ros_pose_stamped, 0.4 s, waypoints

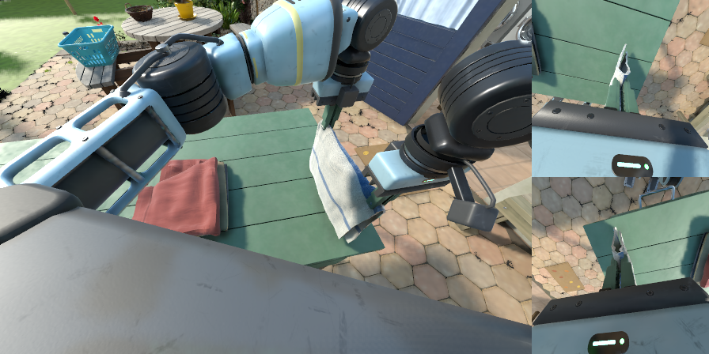R 366 -148 1041, 0 1 -100, -41 91 1, 4. L 572 -48 1040, 0 0 -100, 42 -91 0, 5. Base. Head 14 55. Camera 166 17 1339, 56 14 -82, 24 -97 0
right_pose: {position: {x: 0.3656, y: -0.1480, z: 1.0409}, orientation: {x: -0.210, y: 0.978, z: 0.004, w: 0.002}}
right_gripper: {position: 0.0043}
left_pose: {position: {x: 0.5720, y: -0.0483, z: 1.0400}, orientation: {x: 0.977, y: 0.215, z: -0.002, w: 0.002}}
left_gripper: {position: 0.0046}
base: {forward: 0.0000, left: 0.0000, turn_left: 0.000}
head: {pan: 0.244, tilt: 0.959}

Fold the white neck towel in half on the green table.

right_pose: {position: {x: 0.3658, y: -0.1476, z: 1.0413}, orientation: {x: -0.209, y: 0.978, z: 0.004, w: 0.001}}
right_gripper: {position: 0.0000}
left_pose: {position: {x: 0.5719, y: -0.0481, z: 1.0403}, orientation: {x: 0.977, y: 0.214, z: -0.002, w: 0.002}}
left_gripper: {position: 0.0000}
base: {forward: -0.0001, left: 0.0001, turn_left: 0.000}
head: {pan: 0.243, tilt: 0.958}
